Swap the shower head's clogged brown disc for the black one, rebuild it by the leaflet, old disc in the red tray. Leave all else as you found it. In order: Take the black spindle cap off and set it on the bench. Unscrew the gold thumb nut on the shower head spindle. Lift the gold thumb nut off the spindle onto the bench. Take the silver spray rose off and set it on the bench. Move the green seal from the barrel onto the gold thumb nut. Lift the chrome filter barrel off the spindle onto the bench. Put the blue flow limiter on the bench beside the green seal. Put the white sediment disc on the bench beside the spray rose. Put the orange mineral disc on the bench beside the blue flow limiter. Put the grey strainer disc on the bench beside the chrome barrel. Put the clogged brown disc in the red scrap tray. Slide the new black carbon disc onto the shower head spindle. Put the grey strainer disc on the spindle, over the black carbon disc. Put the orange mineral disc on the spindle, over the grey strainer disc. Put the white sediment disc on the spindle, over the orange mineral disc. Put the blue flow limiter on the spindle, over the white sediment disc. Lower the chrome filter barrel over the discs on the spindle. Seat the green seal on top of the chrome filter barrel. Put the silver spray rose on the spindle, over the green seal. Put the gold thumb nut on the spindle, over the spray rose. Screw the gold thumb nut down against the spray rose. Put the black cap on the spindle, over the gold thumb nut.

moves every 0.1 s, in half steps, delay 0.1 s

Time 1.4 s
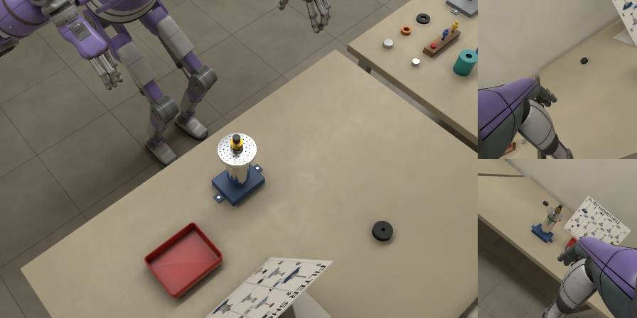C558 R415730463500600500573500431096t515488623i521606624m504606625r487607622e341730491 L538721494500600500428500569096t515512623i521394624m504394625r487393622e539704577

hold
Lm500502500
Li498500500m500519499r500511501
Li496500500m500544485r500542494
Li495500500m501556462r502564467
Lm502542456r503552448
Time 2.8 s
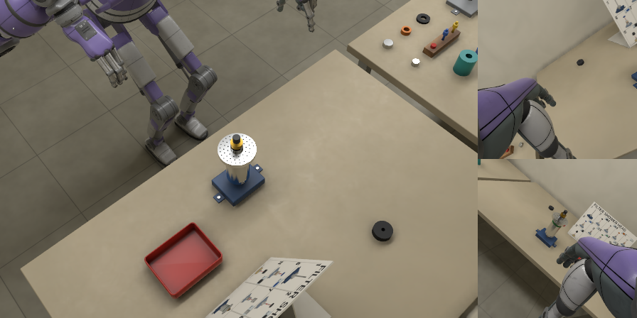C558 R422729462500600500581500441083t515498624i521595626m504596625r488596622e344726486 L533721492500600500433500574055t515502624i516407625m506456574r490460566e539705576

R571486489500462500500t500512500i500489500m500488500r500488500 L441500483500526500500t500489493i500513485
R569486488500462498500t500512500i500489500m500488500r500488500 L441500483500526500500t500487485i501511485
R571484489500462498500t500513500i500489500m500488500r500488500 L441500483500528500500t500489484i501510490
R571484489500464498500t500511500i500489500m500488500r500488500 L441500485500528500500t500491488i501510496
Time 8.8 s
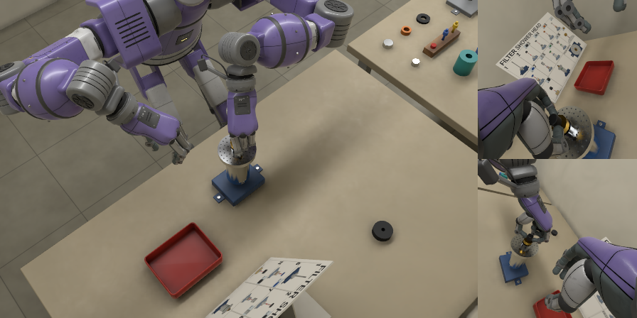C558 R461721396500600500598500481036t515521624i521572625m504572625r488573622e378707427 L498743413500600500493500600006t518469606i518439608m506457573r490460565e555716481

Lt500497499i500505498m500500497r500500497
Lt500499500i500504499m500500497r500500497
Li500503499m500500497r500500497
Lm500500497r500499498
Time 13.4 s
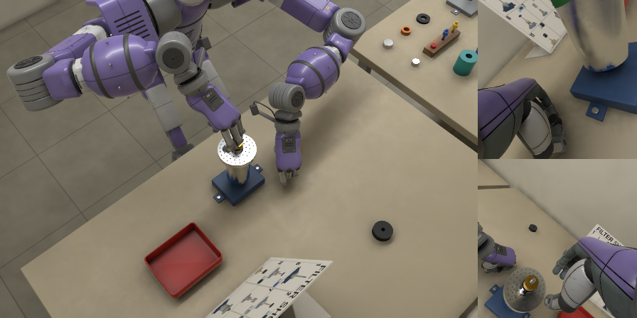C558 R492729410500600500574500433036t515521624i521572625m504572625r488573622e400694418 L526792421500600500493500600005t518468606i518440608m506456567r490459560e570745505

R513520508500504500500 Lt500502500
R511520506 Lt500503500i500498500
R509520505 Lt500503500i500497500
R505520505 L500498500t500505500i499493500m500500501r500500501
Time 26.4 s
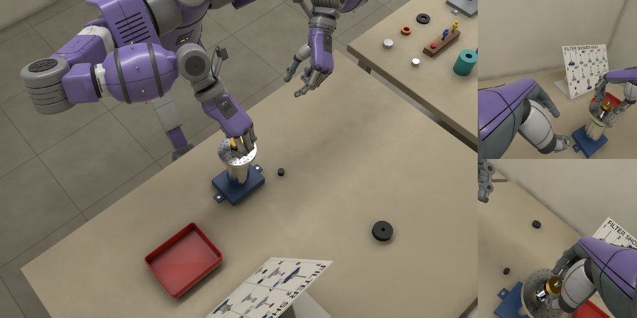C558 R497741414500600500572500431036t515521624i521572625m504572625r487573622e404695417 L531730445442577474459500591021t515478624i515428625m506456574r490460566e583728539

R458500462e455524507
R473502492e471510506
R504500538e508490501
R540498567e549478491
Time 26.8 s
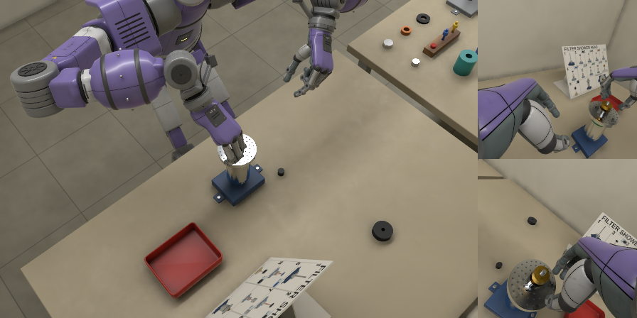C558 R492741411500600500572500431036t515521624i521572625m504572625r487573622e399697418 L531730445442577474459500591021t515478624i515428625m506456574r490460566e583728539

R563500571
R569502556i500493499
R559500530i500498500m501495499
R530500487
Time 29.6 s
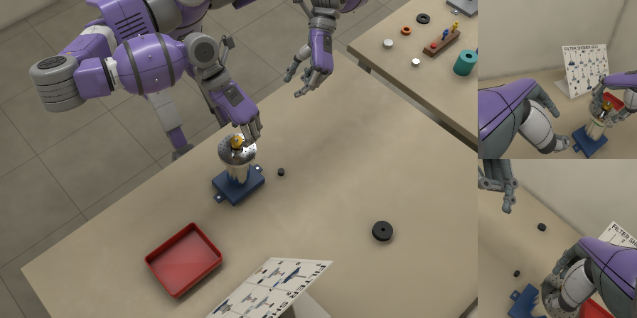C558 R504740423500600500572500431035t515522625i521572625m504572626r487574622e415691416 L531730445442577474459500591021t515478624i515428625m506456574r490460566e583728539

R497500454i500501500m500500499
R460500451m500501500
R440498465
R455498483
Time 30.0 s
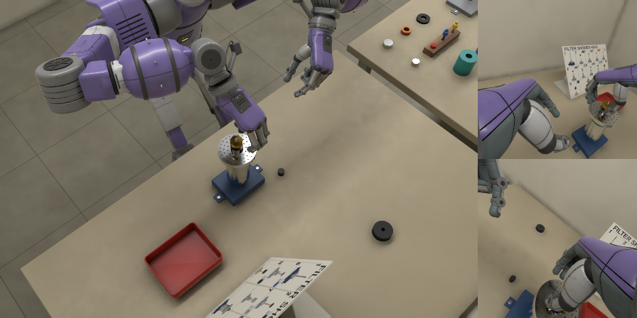C558 R501740415500600500572500431036t515522625i521572625m504572625r487573622e407694417 L531730445442577474459500591021t515478624i515428625m506456574r490460566e583728539

R485500494
hold
hold
Rt500504500i500498500m500497500r500497500
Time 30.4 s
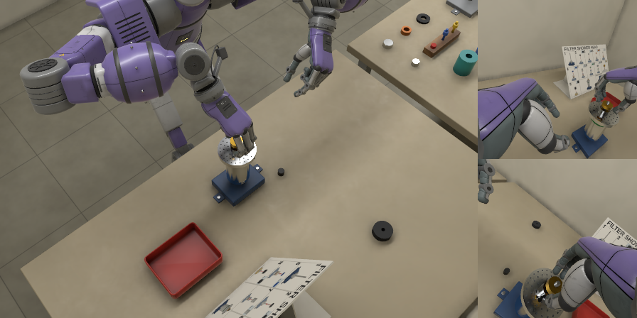C558 R497740414500600500572500431036t515522625i521572625m504573625r487573622e405695417 L531730445442577474459500591021t515478624i515428625m506456574r490460566e583728539

Rt500506500i500496500m500495500r500495500
R500500500t500506500i500496500m500495500r500495500
Rt500506500i500496500m500495500r500495500
Rt500501500i500496500m500495500r500494500
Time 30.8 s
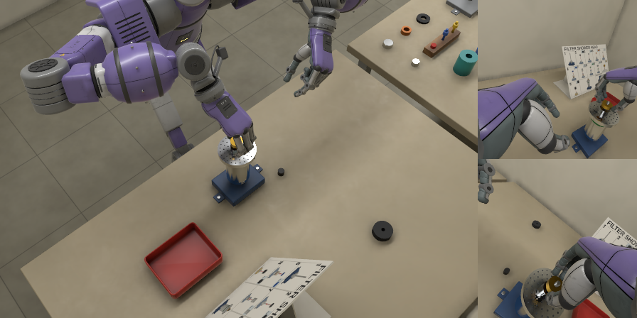C558 R497740414500600500572500431027t515526625i521569625m504568625r488568622e405695417 L531730445442577474459500591021t515478624i515428625m506456574r490460566e583728539

Ri500496500m500495500r500495500
Rt500503499i500499500m500499499r500496500
Rt501509498i500499499m500499499
Rt501513497i500497499m500499499
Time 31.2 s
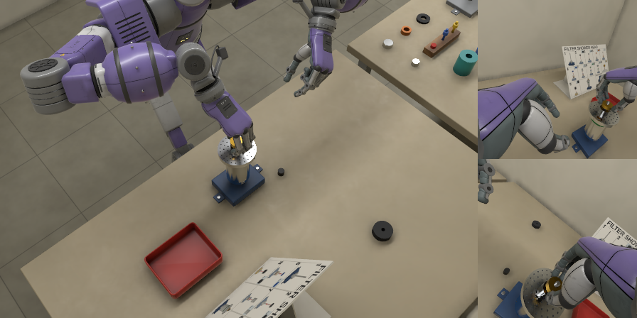C558 R497740414500600500572500431025t515526625i521566625m504565626r488562622e405695417 L531730445442577474459500591021t515478624i515428625m506456574r490460566e583728539

Rt501511497m500497499
R500496500 L500498500
R500474498 L500494500
R498450498e499484506 L500486500
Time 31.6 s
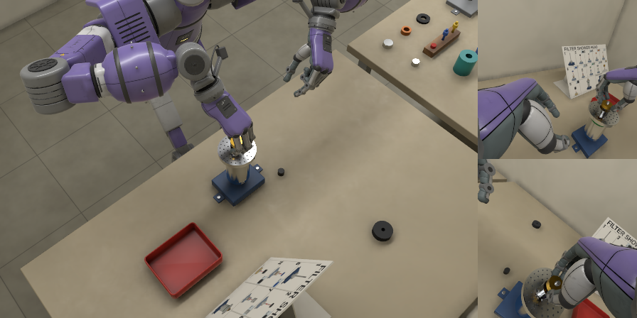C558 R497740414500600500572500431023t515529624i521567625m504566626r488562622e404694417 L531730445442577474459500591021t515478624i515428625m506456574r490460566e583728539

R483438492t500509498e485490508 L500478498
R461444486 L497474494
R438486475500492500500 L490480485500504500500
R423532471500484500500 L484490474500510500500
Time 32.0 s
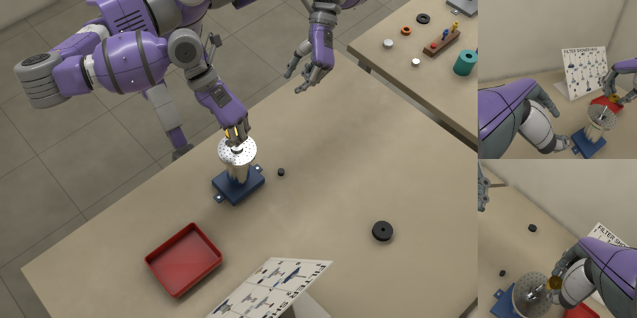C558 R492728412500600500573500431023t515529624i521567625m504566626r488562622e397694420 L531725445442577474459500591021t515478624i515428625m506456574r490460566e583726535

R425568471500476500500 L480504465500512500500
R436586475500470500500 L480514463500512500500
R442592478500468502500 L480518463500512500500
R442590480500470502500 L478516463500512500500
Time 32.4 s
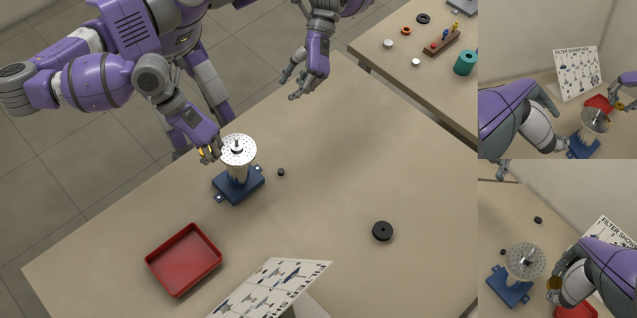C558 R476744406500600500584500446023t515529624i521567625m504566626r488562622e380708425 L526726437439577479468500595021t515478624i515428625m506456574r490460566e581728526

R442592478500470500500 L478518463500512500500
R440594479500468500500 L478518461500512500500
R442594478500468500500 L478518461498512500500
R446594480500470500500 L478520461498512500500
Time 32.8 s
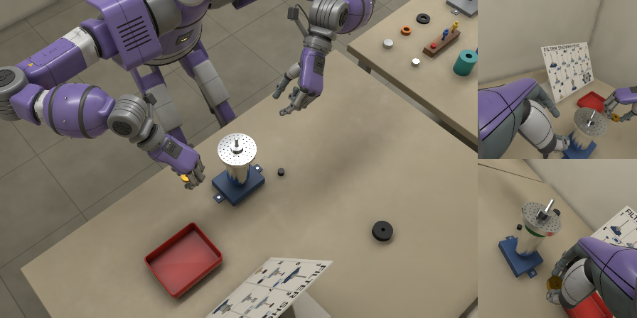C558 R464763401500600500595500468023t515529624i521567625m504566626r488562622e369718432 L522730429438577485477500597021t515478624i515428625m506456574r490460566e579730517

R461592486500478500500t499508498i499495498m501496498 L478518463500512500500
R476586491500488500500 L478516463500512500500e484502464
R490564498 L478518463500510500500
R498538500 L477518465500510500500
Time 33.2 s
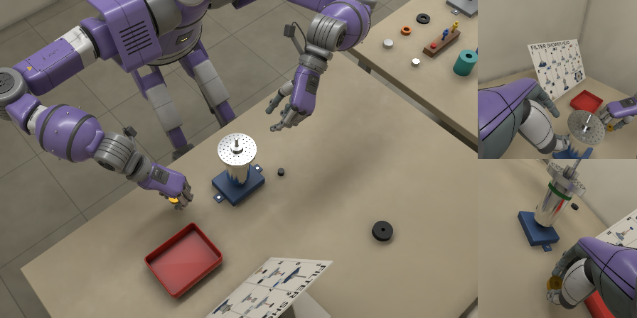C558 R456783398500600501598500481023t515529624i521567625m504566625r488562622e368721434 L517734421437577491486500599021t515478624i515428625m506456574r490460566e575732508

R500518500t500507499i500497500m500496499 L471520470500510500500
Rt500504499i500498500m500497499 L466520477498508500500
Rt500502500i500499500m500499500 L463520483
Rt500500499i500500499m500501500r500501500 L460520490
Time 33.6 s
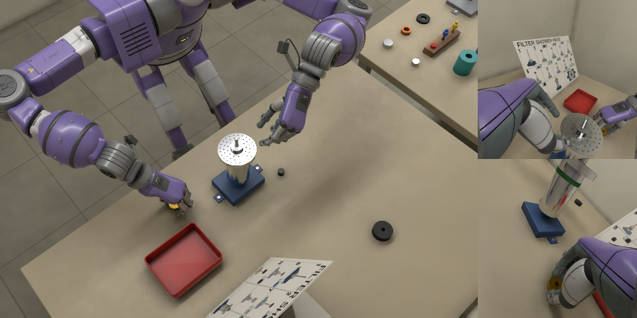C558 R456786398500600500598500481024t514528625i521567625m504567625r488562622e368721434 L510738415436577495493500600021t515478624i515428625m506456574r490460566e571734502

Rt500499500i500501500r500502500 L463518495500500500500
Rt500498500i500502500m500502500r500503500 L463516497
Rt500498500i500503500m500503500r500503500 L471514498
R500496500t500496500i500504500m500504500r500504500 L478512499
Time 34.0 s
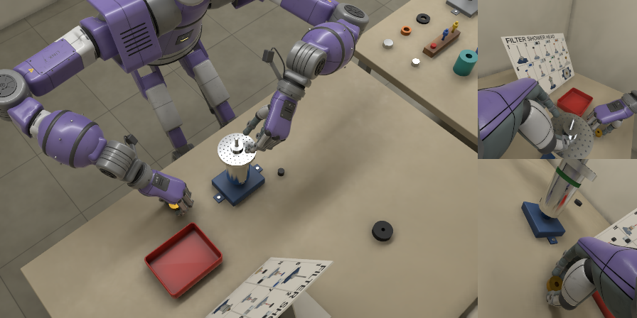C558 R456786398500600500598500481027t514526625i521569625m504568625r488564622e368721434 L502742414436577495493500600021t515478624i515428625m506456574r490460566e569736499

R500482500t500495500i500503500r500506500 L484512498
R500464500i500501500r500508500 L488512500
R500452500r500506500 L492512499
R500448500t501499500 L494510499
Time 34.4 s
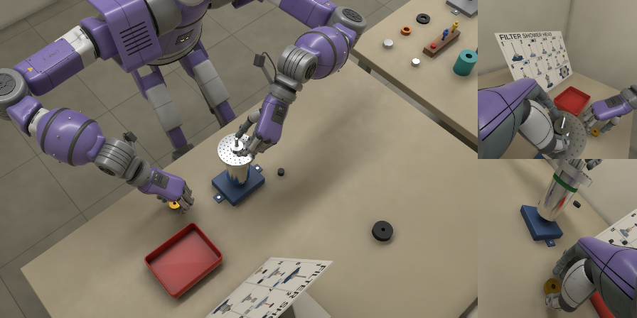C558 R456781398500600500598500481035t514522624i521572625m504572625r487571622e367721435 L499745414436577495493500600021t515478624i515428625m506456574r490460566e568738498

R500468502i500500501 L496506501
R500490500 L498502500
Ri500501500
hold
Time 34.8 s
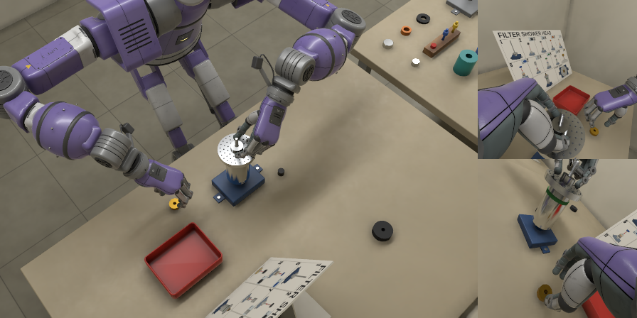C558 R456775398500600500598500481036t515521624i521572626m504572625r487573622e367720435 L498746414436577495493500600021t515478624i515428625m506456574r490460566e568738498

hold
Rt500496501i500505502m500496498r500499499
Rt500486501i498516502m500483487r501487493
Rt500475500i496526500m501474469r502470475
Rt500472498i495527497m502477460r502469456
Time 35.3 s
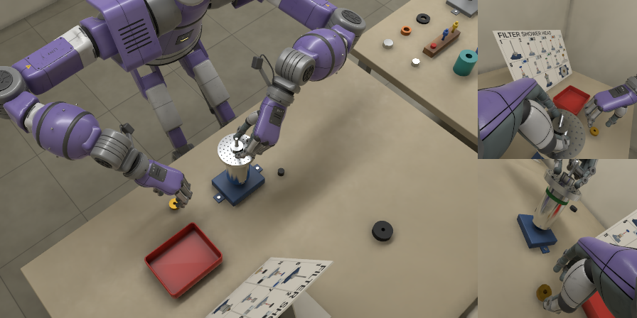C558 R456775398500600500598500481048t515509626i519588627m504555611r488558613e367720435 L498746413436577495493500600021t515478624i515428625m506456574r490460566e568738498

Rt500479497i496518496m502489468r502482458
Rm501497482r501496471
Rt500496499m500498492r500500489
Rm500500495r500500494
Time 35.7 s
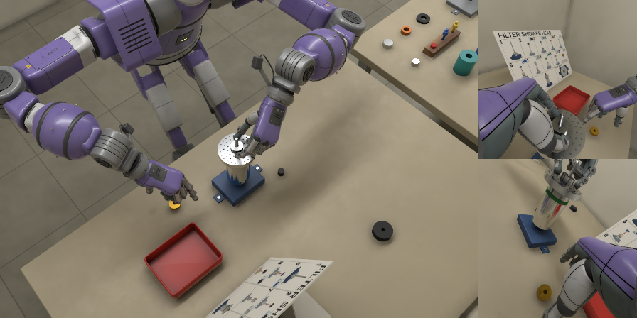C558 R456775398500600500598500481071t515488623i515606623m506543578r490540569e367720435 L498746413436577495493500600021t515478624i515428625m506456574r490460566e568738498

Rm500501496
hold
Rm500500499
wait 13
Lt500495500i500504500
hold
Lt500495500i500505500
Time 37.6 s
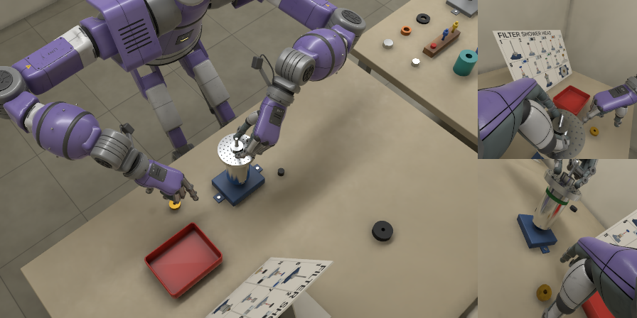C558 R456775398500600500598500481072t515488623i515606623m506543574r490540566e367720435 L498746413436577495493500600018t515476624i515430625m506456574r490460566e568738498

Lt500496500i500505500
Lt500501500i500505500
Lt500498499i500502499
Lt500494498i500505498m500500497r500500498
Lr500500497
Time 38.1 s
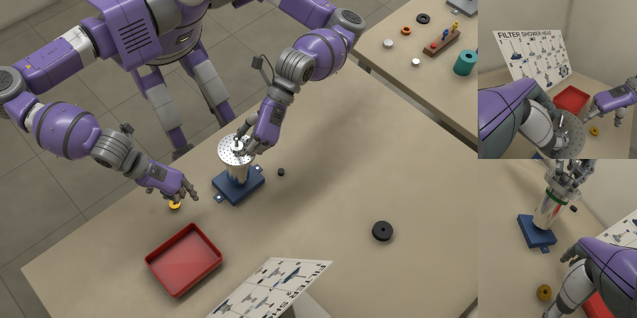C558 R456775398500600500598500481072t515488623i515606623m506543574r490540566e367720435 L498746413436577495493500600015t515475624i515433625m506456574r490460566e568738498

R500492500 L500492500i501505499m500500497
R502476500 L500468500m500500497r500500497
R506464501502500500500t500504501i500489502 L500442500m500500497r500500497e500462488
R516458500508502497500t500510501i500483502 L500424500m500500497e500450486
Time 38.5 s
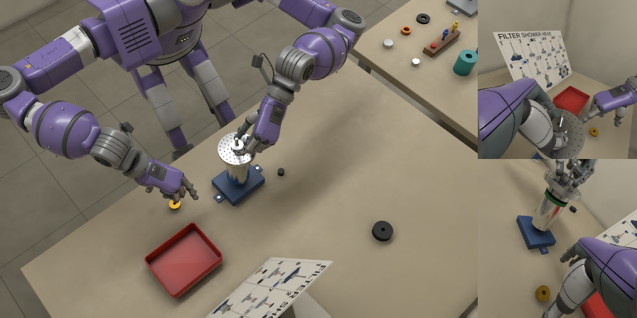C558 R457772398500600500598500481072t515488623i515606623m506543574r490540566e367720435 L498741413436577495493500600013t514473624i515433625m506456570r490460562e568734496

R526456498516506496500t500511501i500483501 L502416500t501495500m500500497r500499498e498448486
R536464497523508492500t500513500i500494500e526490474 L508416499e497474492
R544470497525510490500t500506500i500499500 L525428492e497460492
R546474497527510490500t500506500i500493500m500500499r500500498 L560460479
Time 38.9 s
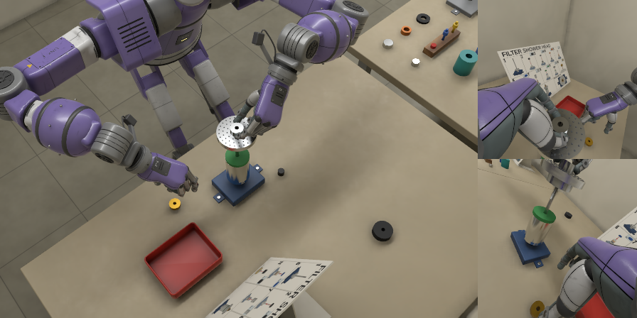C558 R463763398505599513597498476049t515502624i515589625m506543574r490540566e373717429 L499724413436576495493500600013t514473624i516433625m506456567r490459560e567725494

R546470497527510490500i500497500m500501500r500500499 L587492471
R546472497527510492500t500504500i500497500m500500499 L591528470
R546472497527510492500i500502500m500500501r500500501 L581556474
R544474497525510490500 L562576481
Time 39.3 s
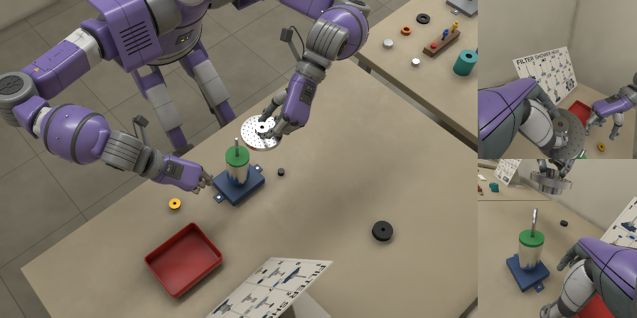C558 R474757399513594533595498468043t515506624i515585625m506544574r490540565e380715424 L517725408436577496493500600013t514473625i516433625m506456567r490459560e569727496

R544474499527512490500 L552590484
R544476499527512490500 L546592485t502495499r500500499e505542518
R543478502525510490500 L546594485
R539484506525510490500 L546594485
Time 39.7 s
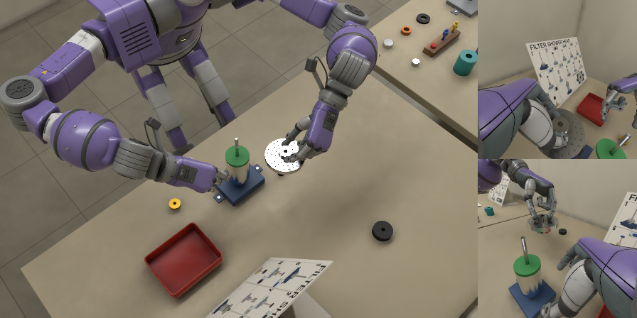C558 R484751399522584549592499460043t515507624i515586625m506544575r490540566e387713420 L528744404436577496493500600013t515473625i516433625m506456567r490459559e569737499

R539492516521508493500 L546594485
R540504534512504496500 L544596485
R535516547 L538594486
R529522548 L525590492
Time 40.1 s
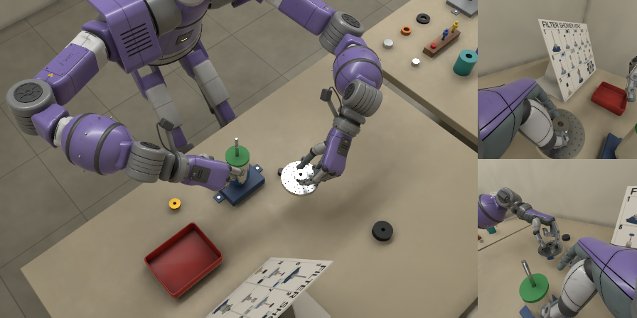C558 R493750405528577558590500456043t515507624i515586625m506544575r490540566e390713418 L538765401436576496493500600013t515473625i516433625m506456567r490459559e566746500

R520522537 L512574496
R512522526 L504554499
R506520515 L500528500
R503510508 L500512500
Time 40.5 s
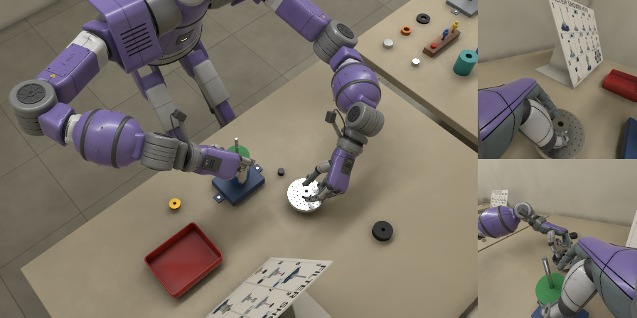C558 R496755412528577558590500456043t515507624i515586625m506544575r490540566e391713418 L541779400436577495493500600013t515473625i516433625m506456567r490459559e564752500

hold
hold
Rt500501500i500498500 Li500504499
Rt500505500i500494500 Lt500498500i500502500
Lt500501500i500499500
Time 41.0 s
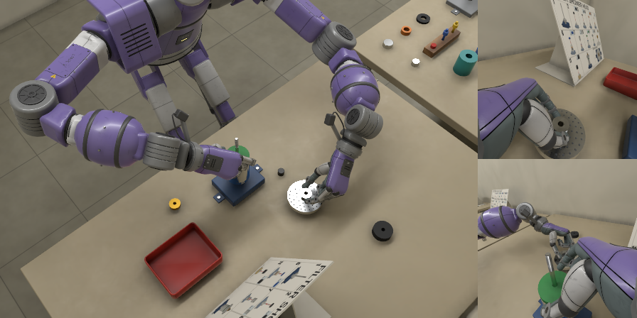C558 R497755413528577558590500456041t515508624i515584625m506544575r490540566e391714418 L541780400436577495493500600014t516473625i515433625m506456567r490459559e564752500

Rt500505500i500495500
Rt500504500i500495500 Lt500502500i500498500
Ri500495500 Lt500503500i500498500
Rt500501500i500499500 Lt500503500i500497500
Rt500505500i500495500m500500498r500500498 Lt500503500i500498500m500500503r500501502
Rm500500497r500500497 Lm500500505r500501505
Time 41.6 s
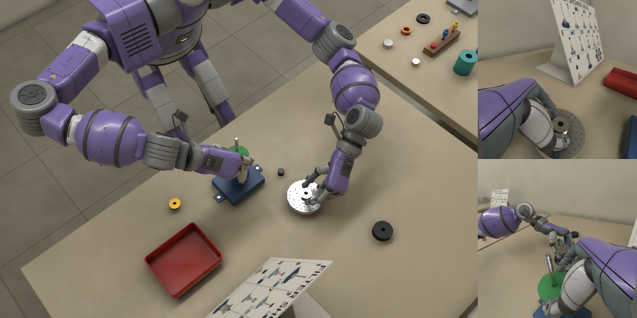C558 R497755413528577558590500456034t515512624i515579625m506544574r490540566e391714418 L541780400436577495493500600019t515477625i515429625m506456567r490459559e564752500

Rt500506500i500494500m500500497 Lm500500506r500501505
Rt500506499i500494499m500500497r500500497 Lr500500504
R500482500m500500497r500500497 L500492500r500500503e506490499
R500458500m500500497 L500480500t500501500i500499500m500500502
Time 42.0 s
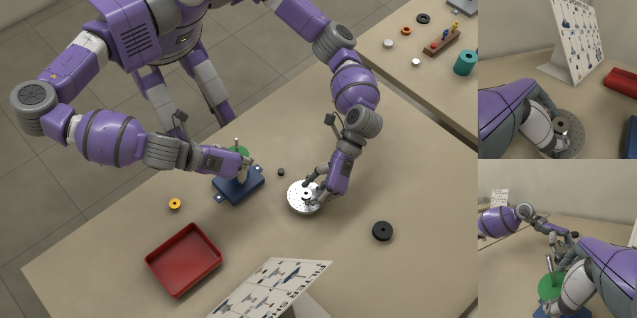C558 R497754413528577558590500456033t515513624i515578625m506544570r490540562e391713418 L541780400436577495493500600020t515478625i515429625m506456573r490460565e564751500

R500436500 L494466503t500507500i500493500
R500422500i501494500m500500497r500501498 L489456506t500512500i500488500
R500416500 L476452514t500513500i500487500
R496416499 L463454520
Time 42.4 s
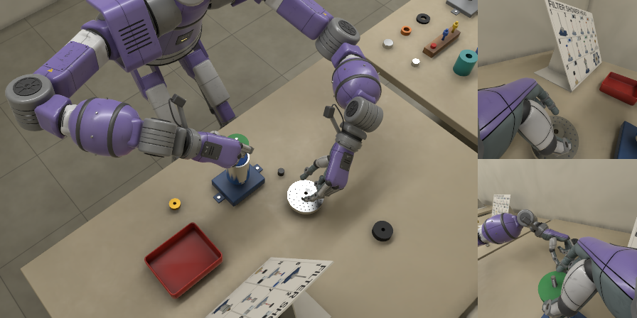C558 R497738412528577557590500456033t515513624i515578625m506544567r490541559e391708419 L538771401436577495493500600036t515488625i515418626m506457574r490460566e567748501

R472434490 L457460525
R442460478 L455462525
R423498469502504500500 L453462525
R418534468500508500500 L451462524
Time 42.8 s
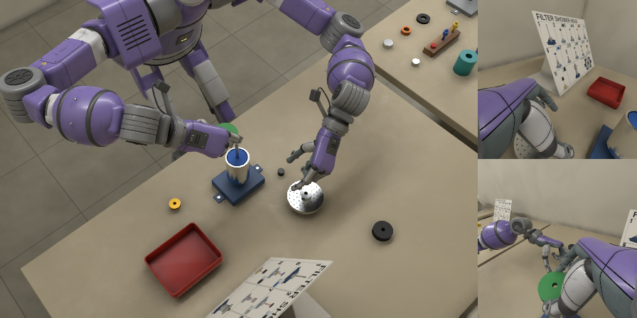C558 R486730408529577557589500455033t515513624i515578626m506544566r490541559e384707422 L528762407436577495493500600042t515493625i515414625m506457574r490460566e569746505

R427564475500510500500 L453462525e511482506
R438580481500512500500 L455464525
R444586480500514500500 L453466523
R447586482500514500500 L448470520
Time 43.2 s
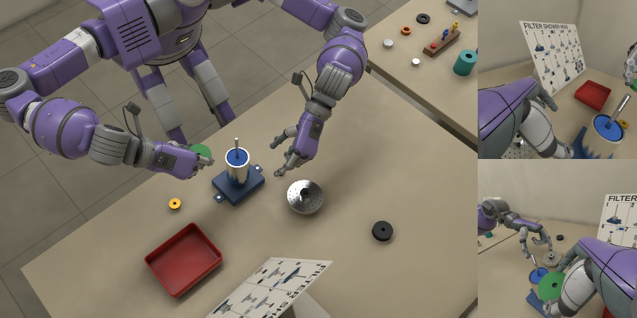C558 R472746403534576554585500447033t515513624i515578626m506544566r490541559e373716430 L518755412436577495493500600042t515493625i515414625m506457574r490460566e571743506

R447588482500514502500 L444484517
R447588482500514502500 L441500509
R449588481500514500500 L444512502
R453590483500514500500 L451518499
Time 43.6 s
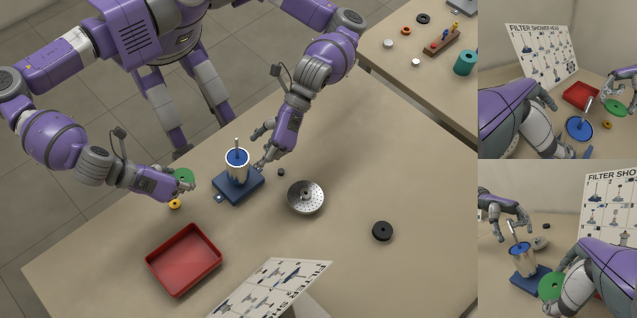C558 R461765399540576551579500438033t515513624i515578626m506544566r490541559e366722436 L506754414436577495493500600042t515493625i515414625m506457574r490460566e570743503

R464588487500512500500 L459520498
R481580493 L473518498
R491562497 L482516499
R498542500 L488516500
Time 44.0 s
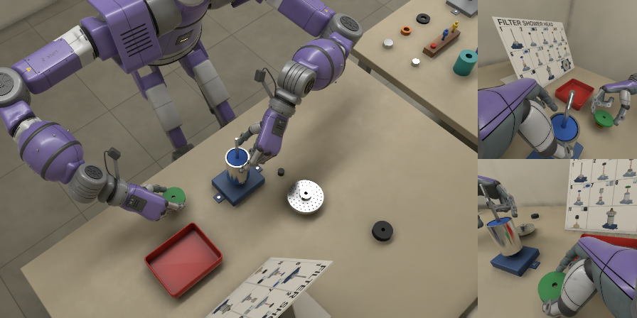C558 R456781397543576549575500434033t515513624i515578626m506544566r490541559e365724437 L499757414436577495493500600042t515493625i515414625m506457574r490460566e567746500

R500520500 L494512499
R500506500 L498504500
hold
L500500500
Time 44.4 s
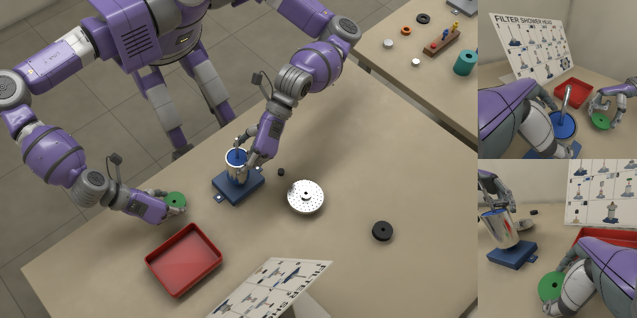C558 R456784397542576549575500434033t515513624i515578626m506544566r490541559e366724436 L498759414436577495493500600042t515493625i515414625m506457574r490460566e567747500

Rt500505500i500495499r500501500 Lt500499500i500501500
Rt500502500i500498500 Lt500496500i500505500
Rt500499500i500501500r500499500
Rt500499500i500501500r500499500 Li500505500
Rt500498500i500502500 Lt500497500i500505500
Rt500497500i500502500 Li499500500
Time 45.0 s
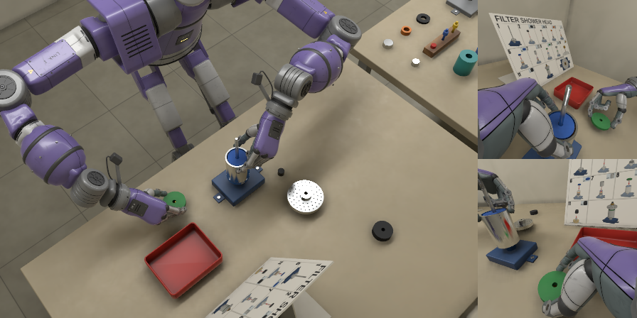C558 R456784397542576549575500434036t515511624i515581625m506544566r490541559e366724436 L498759414436577495493500600036t515489625i515419626m506457574r490460566e567747500

Rt500495500i500505500 Li500503500m500500499
Rt500496500i500505500m500500504r500500503 Lt500496500i500505500m500500497r500500497
Rt500498500i500504500m500500506r500500505
Rm500500506r500500506 Lt500495499i500507499m500500497
Rm500500504 L500498500m500500497r500500497
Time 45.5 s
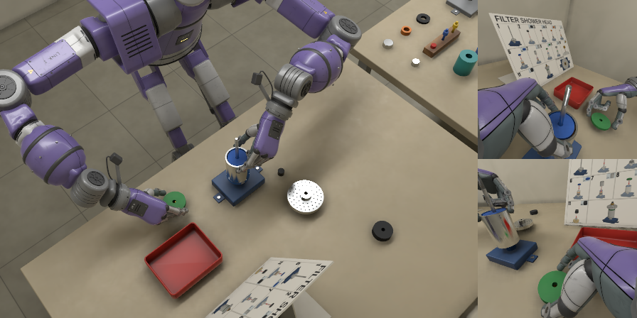C558 R456784397542576549575500434043t515507624i515586626m506543571r490541562e366724436 L498759414436577495493500600036t515489625i515419626m506456572r490460563e567747500

R500492500 L500482500i501506499m500500497
R500482500t500503500i500499500m500500502r500500501 L500458500t501494500m500500497r500500497e505472491
R504470499t500506500i500496500m500500501 L500434500e504458485
R508462499 L500420500m500499498r500499498e501452482
